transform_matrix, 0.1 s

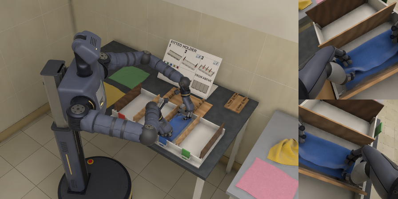R 478 46 33, -4 37 -93, 79 -56 -26, 24, tips 15 28 124, 24 66 125, 6 66 125, -10 41 65, -22 39 59. L 576 185 33, -36 -8 -93, -79 56 26, 23, tips 15 -27 125, 24 -66 125, 6 -66 125, -10 -41 66, -22 -39 59. Base. Camera 465 -1163 1336, -6 75 -66, 100 9 2
right matrix: 0.610 0.791 -0.044 0.478 0.746 -0.556 0.366 0.046 0.265 -0.256 -0.929 0.033; gripper: 0.024; thumb: 0.015 0.028 0.124; index: 0.024 0.066 0.125; middle: 0.006 0.066 0.125; ring: -0.010 0.041 0.065; little: -0.022 0.039 0.059
left matrix: -0.499 -0.787 -0.363 0.576 -0.823 0.561 -0.085 0.185 0.270 0.256 -0.928 0.033; gripper: 0.023; thumb: 0.015 -0.027 0.125; index: 0.024 -0.066 0.125; middle: 0.006 -0.066 0.125; ring: -0.010 -0.041 0.066; little: -0.022 -0.039 0.059
base: 0.000 0.000 0.000

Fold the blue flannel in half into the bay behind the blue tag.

right matrix: 0.611 0.791 -0.044 0.479 0.746 -0.556 0.367 0.045 0.265 -0.257 -0.929 0.033; gripper: 0.023; index: 0.024 0.067 0.125; middle: 0.006 0.067 0.125; ring: -0.010 0.040 0.066; little: -0.021 0.039 0.060
left matrix: -0.499 -0.787 -0.363 0.577 -0.823 0.561 -0.085 0.185 0.270 0.256 -0.928 0.033; index: 0.023 -0.066 0.126; ring: -0.010 -0.040 0.066; little: -0.021 -0.039 0.060
